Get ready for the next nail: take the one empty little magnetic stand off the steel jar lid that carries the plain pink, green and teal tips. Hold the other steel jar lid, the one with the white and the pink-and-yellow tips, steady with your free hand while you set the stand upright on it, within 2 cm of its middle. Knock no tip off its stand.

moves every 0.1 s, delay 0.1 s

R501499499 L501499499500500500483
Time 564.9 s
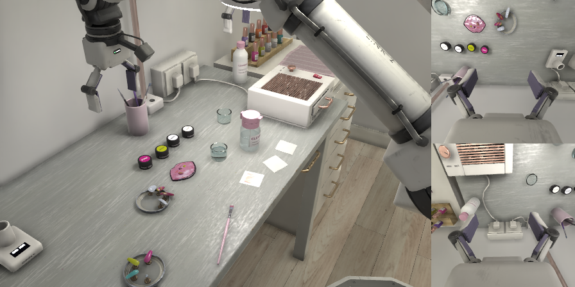C535 R513593532500600500447500415096e579522490 L446596427500600500447500415096e512523385

R499500493497503501500 L503505495
R495502484492508503500 L506514489500502500460
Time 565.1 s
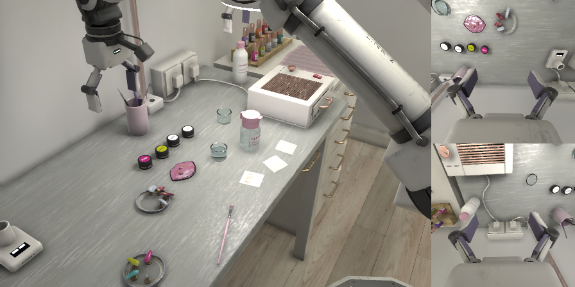C535 R512593531500600499446499416096e579522490 L447597426500600500447500415084e512523385

R488507472484515504500 L509528480500503500467
R480513462476522504500 L511539473500504500470
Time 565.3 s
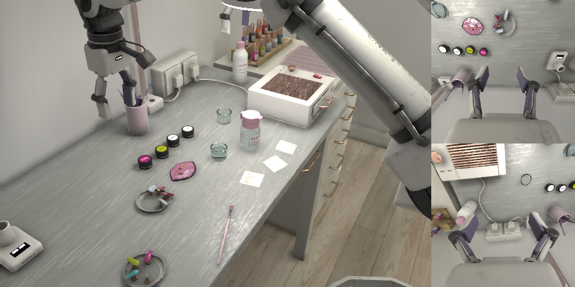C535 R511593528498600493441493420096e579523490 L448600424500600500445500416050e512522384

R473519456470525502500 L512548469500504500500
R470524456468525500500 L512551469500504500477
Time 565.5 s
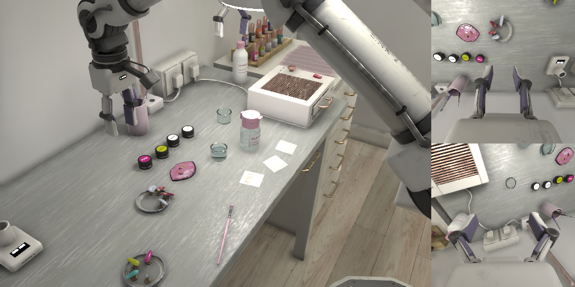C535 R507596520493597477429479433096e577525491 L450609418500600500443500418031e512521382

R469526458467524499500 L511551470500504500500
R468528458466523497500 L511550473500504500494
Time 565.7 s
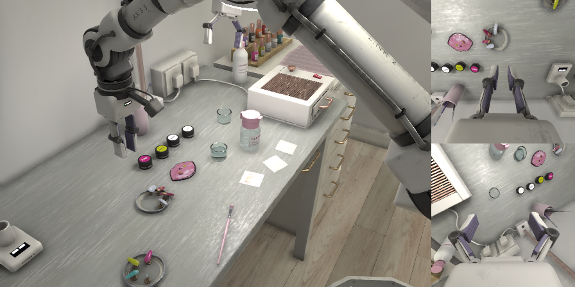C535 R501601512489590458419467451096e573531493 L452619413500600500441500419017e510521379

R468528457466521495500 L510542478500503501500
R468529456465519494500 L508531484500502501500
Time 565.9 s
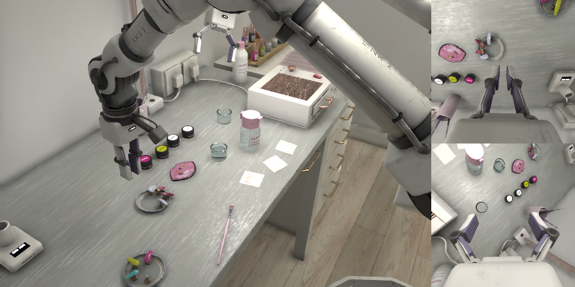C535 R494607503484579441412461472096e569539495 L454629407500600500439500421013e507523376

R473524462469516494500 L505517490
R481518469475512494500 L503506496
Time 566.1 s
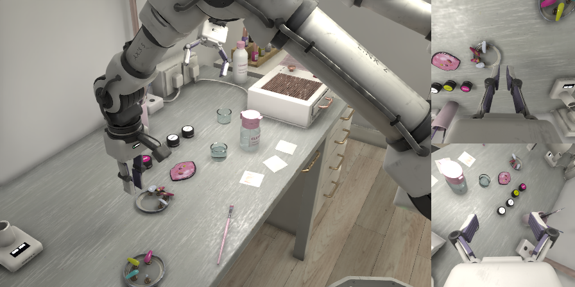C535 R488612495480565427408462492096e565549496 L455635405500600500438500422013e505525375

R489510480484507497500
R496505490492504499500
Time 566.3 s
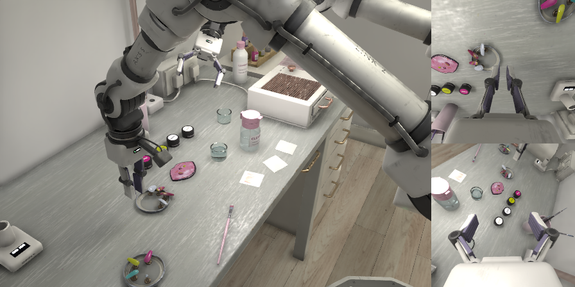C535 R484616489477555420406466504096e562557496 L455636404500600500438500422013e504526374

hold
hold
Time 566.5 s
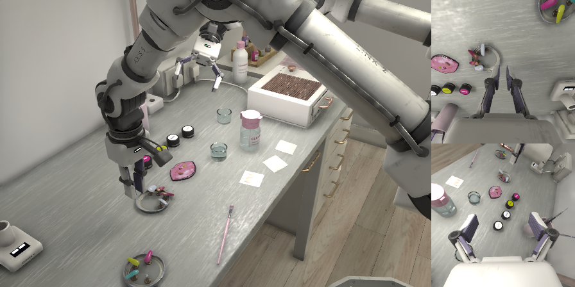C535 R483617488476552418406467507096e561560495 L456636404500600500438500422013e505526374

hold
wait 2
R503498499
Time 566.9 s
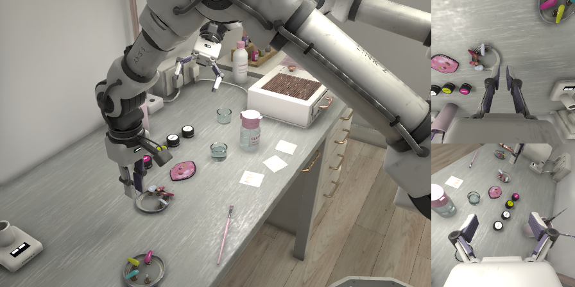C535 R483617488475552418406467507096e561560496 L456636404500600500438500422013e505526375

L502498499
R503498499
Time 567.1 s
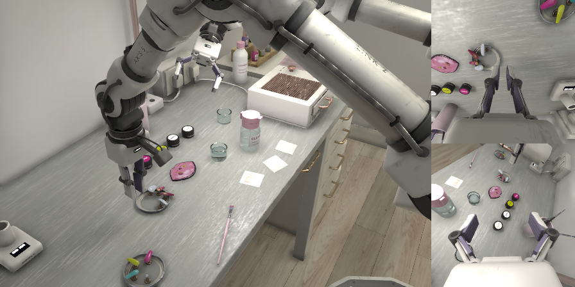C535 R484616488475552418406467507096e562559496 L456636404500600500438500422013e505525374

hold
hold
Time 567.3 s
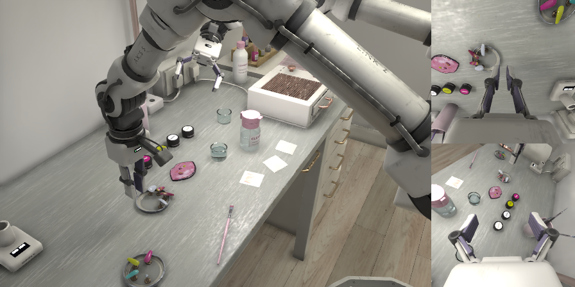C535 R484616488475552418406467507096e562559495 L456635404500600500438500422013e505525374

R501500498499500500500 L501501501500501500500
R497504492494501498500 L502510506500503500500
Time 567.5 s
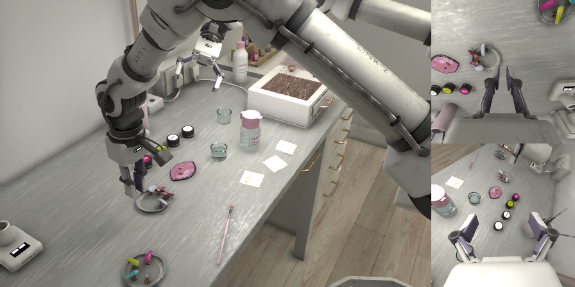C535 R484616488475552418406467507096e562559495 L456635404500600500438500422013e505525374

R492508484488503496500 L502520510500506499500
R485514470478506493500 L502528509
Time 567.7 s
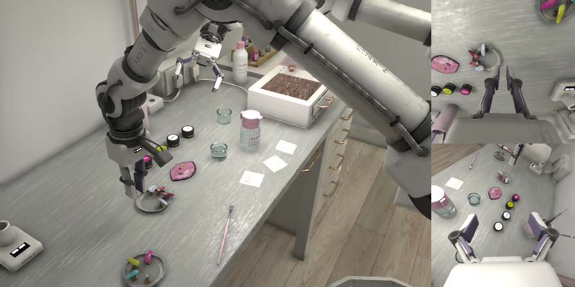C535 R483617486475548416406469510096e560564495 L456638405500600500436500423013e504528377

R481516459471508491500 L501530504500502500500
R484512457472506491500 L501526500
